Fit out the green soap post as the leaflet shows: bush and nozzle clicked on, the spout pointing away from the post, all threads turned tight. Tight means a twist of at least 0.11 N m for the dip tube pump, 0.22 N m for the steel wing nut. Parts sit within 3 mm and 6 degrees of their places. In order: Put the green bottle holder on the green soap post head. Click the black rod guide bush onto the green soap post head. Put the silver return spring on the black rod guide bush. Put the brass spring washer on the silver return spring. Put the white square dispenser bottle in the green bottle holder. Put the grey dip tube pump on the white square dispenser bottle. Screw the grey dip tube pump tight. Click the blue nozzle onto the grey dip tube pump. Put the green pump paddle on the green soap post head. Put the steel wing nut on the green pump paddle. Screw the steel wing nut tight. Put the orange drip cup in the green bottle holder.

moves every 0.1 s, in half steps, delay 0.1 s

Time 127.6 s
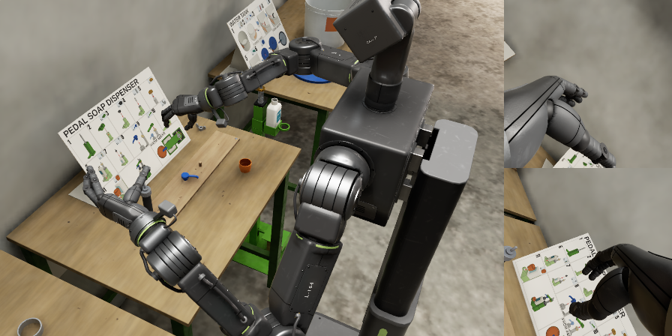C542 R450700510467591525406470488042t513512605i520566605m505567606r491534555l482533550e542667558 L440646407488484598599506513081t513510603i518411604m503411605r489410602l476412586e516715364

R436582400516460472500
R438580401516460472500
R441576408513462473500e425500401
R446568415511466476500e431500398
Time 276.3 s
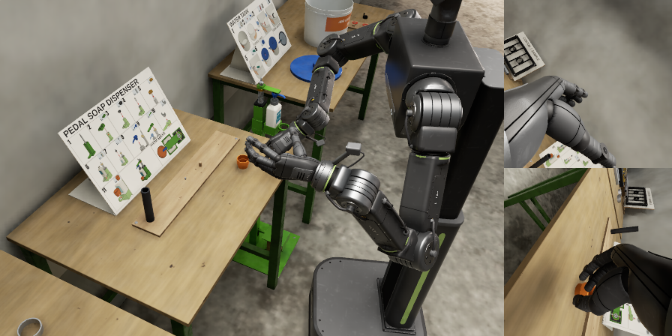C542 R524755547459584536434500425014t513524605i520555605m505546605r492534555l482533550e576695619 L511646435454484587588506547081t513510603i518411604m503411605r489410602l476412586e597714421

R639482546500490500500t500505500i500495500
R628486571501490498500t500506500i500495500
R610492594501490498500t500505500i500494500
R587498615500490500500t500506500i500494500
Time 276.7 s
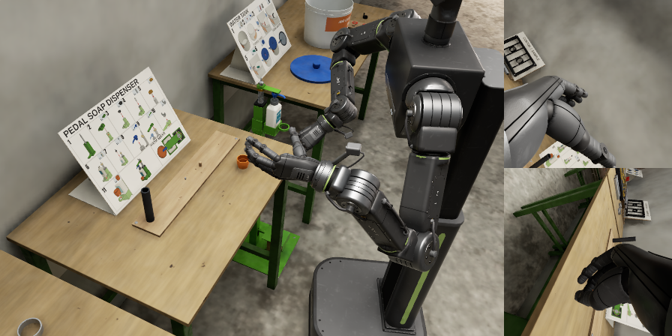C542 R544752551457584533438500421004t513529605i520549606m505542605r492534555l482533550e589692629 L511646435454484587588506547081t513510603i518411604m503411605r489410602l476412586e597714421

R564506632500490500500t500506500i500495500
R539516640500490500500t500505498i499497499m500498499
R514526643500490500500t500509497i499495498m500496498r500500498l500500498
R490534641501490498500t500506498i499497499m500497499
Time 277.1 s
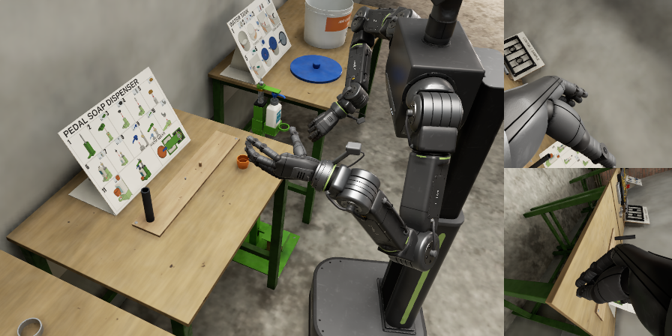C542 R558752573455584530443499418000t513535605i520543606m505542606r492534555l482533550e607676641 L511646435454484587588506547081t513510603i518411604m503411605r489410602l476412586e597714421

R470542637501490498500m500498499r500500497
R454546632500490500500l501501498
R445550627500490500500t500503499i499498499r500501498
R444550622500490500500r500501499l500501499
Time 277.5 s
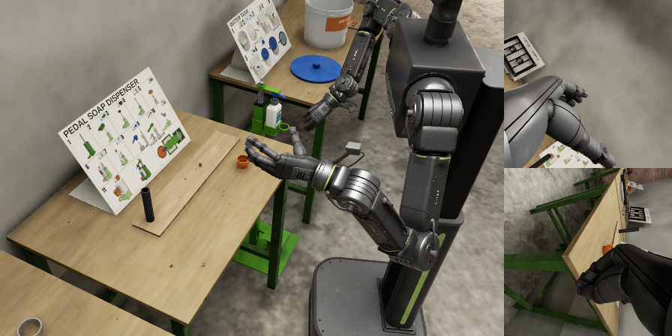C542 R556758592453584528448499415000t513536605i520543606m505542606r492534553l482533548e615666645 L511646435454484587588506547081t513510603i518411604m503411605r489410602l476412586e597714421

R447548615501492498500e481514496
R450546610501492498500t500505498e466516495
R453544602501492498500
R457542590501492498500
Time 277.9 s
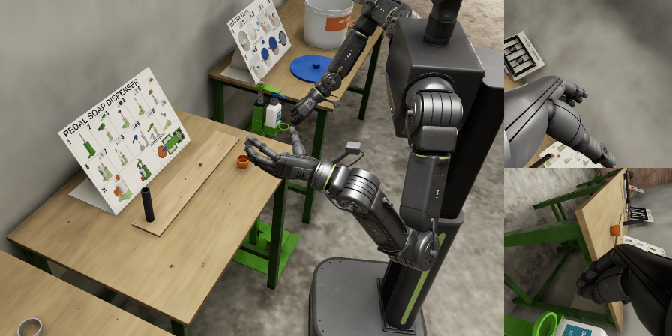C542 R545767614451584525453498412000t513535605i520543605m505542605r492535552l482534547e612668644 L511646435454484587588506547081t513510603i518411604m503411605r489410602l476412586e597714421

R468538567
R480532544
R492520523r500500499l500500499
hold
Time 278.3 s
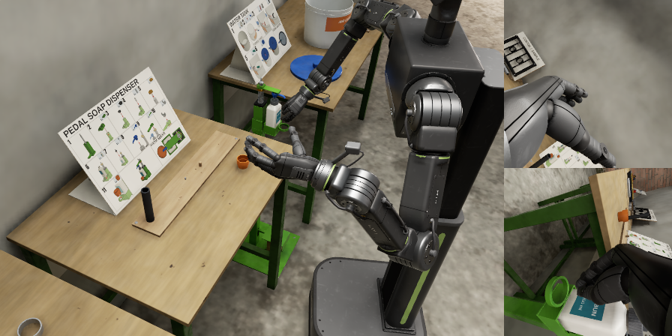C542 R539773626451584523456499410000t513536604i520543605m505542605r492535552l482534547e605671643 L511646435454484587588506547081t513510603i518411604m503411605r489410602l476412586e597714421

hold
hold
hold
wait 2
R502500497
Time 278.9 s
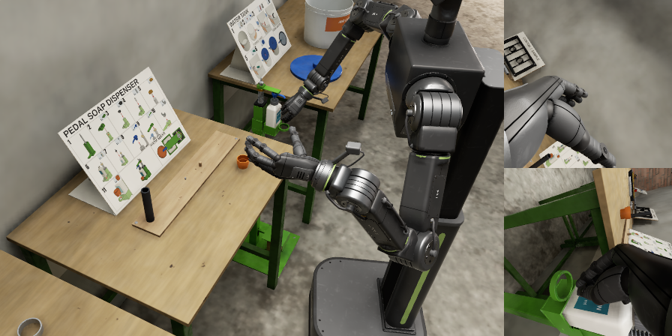C542 R539775628451584523456499410000t513536604i520543605m505542605r492535551l482534546e604672642 L511646435454484587588506547081t513510603i518411604m503411605r489410602l476412586e597714421

hold
hold
R501498498
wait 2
R503496499
R507488495
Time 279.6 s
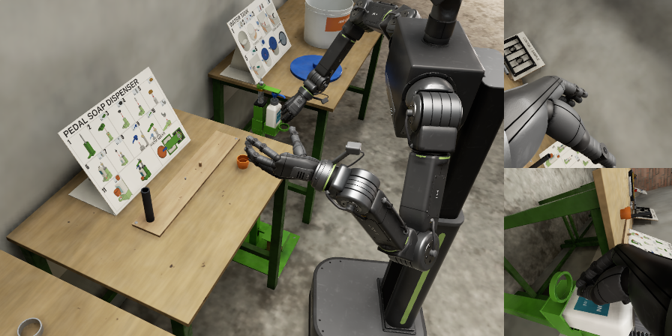C542 R539775627451584523456499410000t513536604i520543605m505542605r492535551l482534546e604672642 L511646435454484587588506547081t513510603i518411604m503410605r489410602l476412586e597714421

R516476493
R522462489
R530454487
R527456488
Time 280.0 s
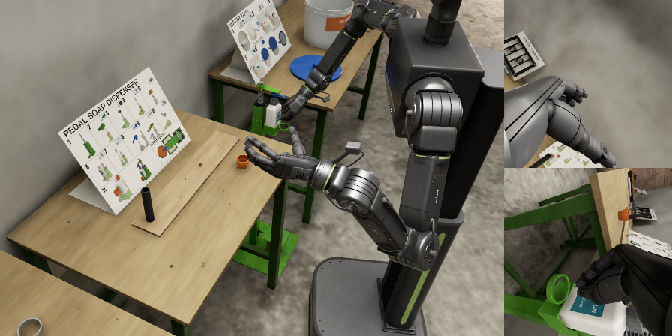C542 R540772626451584523456499410000t513536604i520543605m505542605r492535551l482534546e606669643 L511646435454484587588506547081t513510603i518411604m503411605r489410602l476412586e597714421

R522464489
R513478493
hold
hold
